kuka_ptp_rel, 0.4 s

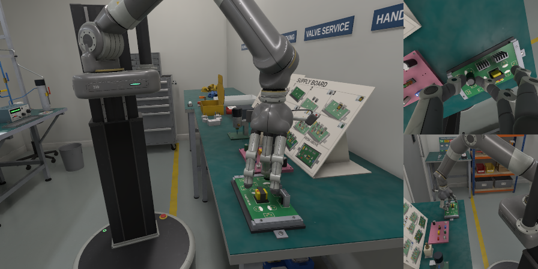R joints -52 54 -14 88 1 46 65, 529 394 875, 4 -4 -100, 72 -69 6, 16, tips 0 -21 175, 30 96 176, 0 18 178, -30 94 176. Torso joints 845. Base. Camera 1007 62 1159, -91 28 -31, 31 95 -4

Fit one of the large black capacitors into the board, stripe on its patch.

PTP_REL {A1 0.26, A2 1.31, A3 0.28, A4 -0.40, A5 0.52, A6 -1.10, A7 0.19}
GRIP(1.0)
